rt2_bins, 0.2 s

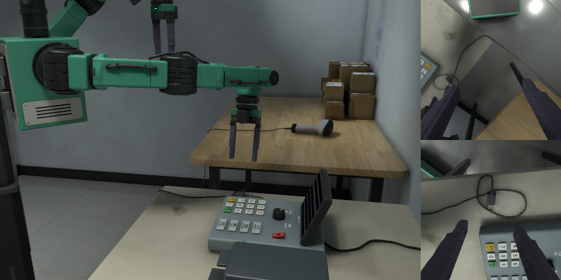R 529 -253 132, -18 -12 -98, 56 -83 0, 58. L 387 -54 422, 0 0 -100, 0 100 0, 80. Camera -109 -1101 513, 50 81 -30, 85 -53 -2

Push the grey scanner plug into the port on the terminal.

0 128 128 99 128 129 129 136 128 128 128 128 128 128 0
